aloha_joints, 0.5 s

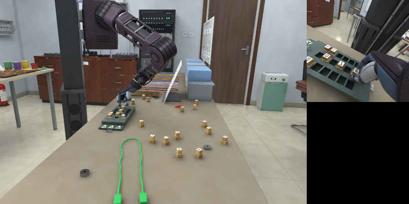R joints 52 50 -114 126 79 -67 -71, 120 -162 35, -15 -26 -96, -88 47 1, 3, tips 13 29 104, 13 51 105, 6 37 56, -9 35 51, -18 34 46. Torso joints 752. Base. Camera -68 -1168 359, 31 91 -28, 95 -32 1
[0.913, 0.880, -1.997, 2.205, 1.376, -1.167, -1.233, 0.04, 0.013, 0.029, 0.104, 0.013, 0.051, 0.105, 0.006, 0.037, 0.056, -0.009, 0.035, 0.051, -0.018, 0.034, 0.046, 0.752, 0.000, 0.000, 0.000]

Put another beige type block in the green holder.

[0.912, 0.880, -1.997, 2.205, 1.375, -1.166, -1.233, 0.08, 0.013, 0.025, 0.104, 0.013, 0.055, 0.105, 0.005, 0.037, 0.057, -0.009, 0.035, 0.050, -0.018, 0.034, 0.046, 0.752, 0.000, 0.000, 0.000]
